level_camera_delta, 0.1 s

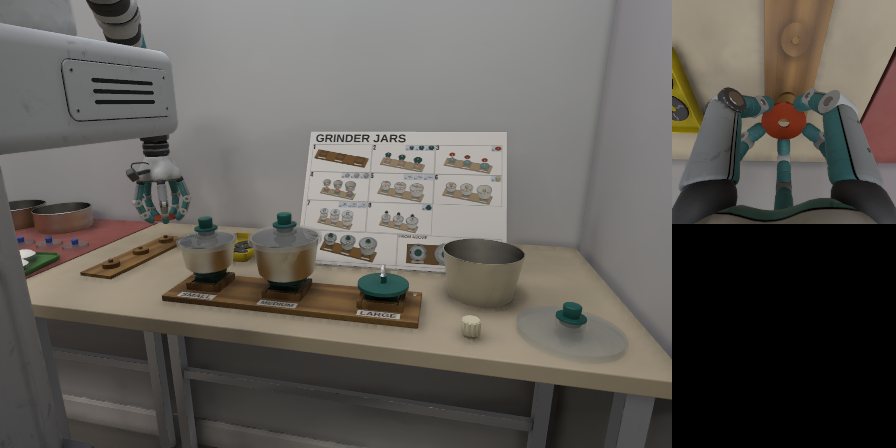R -433 267 1044, 0 100 1, -40 -1 91, 49, tips 0 -33 146, 31 -11 147, 19 26 146, -19 25 147, -31 -11 147. Base. Camera 346, 0 27 96, 100 1 0

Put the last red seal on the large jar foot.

R520455485499500500485t500506498i488504496m495492497r507491496l509503497 B500500500
